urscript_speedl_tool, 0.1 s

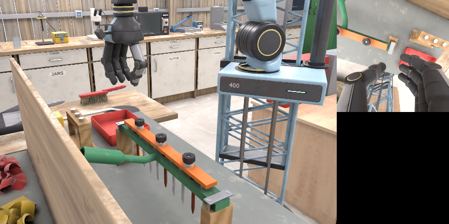R -126 227 890, 0 100 0, -74 0 67, 34, tips 0 -31 175, 30 27 177, 0 27 177, -30 27 177. Camera 495, 0 36 93, 100 1 0

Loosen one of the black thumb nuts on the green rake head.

speedl(in_tool([0.025, -0.085, 0.016, 0.00, -0.01, 1.44]), a=5)
rq_move(191)
set_thumb([0.000, 0.015, 0.003])
set_index([0.000, 0.000, 0.000])
set_middle([0.000, 0.000, 0.000])
set_ring([0.000, 0.000, 0.000])
